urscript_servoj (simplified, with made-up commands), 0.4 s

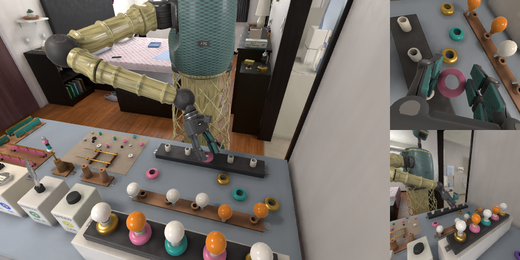R joints 82 41 70 121 32 48 66, 680 2 105, 51 40 -76, 62 -79 0, 52. Torso joints 784. Camera 1251 -50 656, -79 0 -61, 1 100 -1
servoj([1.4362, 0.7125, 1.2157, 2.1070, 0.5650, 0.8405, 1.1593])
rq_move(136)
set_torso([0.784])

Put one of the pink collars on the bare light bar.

servoj([1.3991, 0.5449, 1.2485, 2.0741, 0.5347, 0.9504, 1.2529])
rq_move(149)
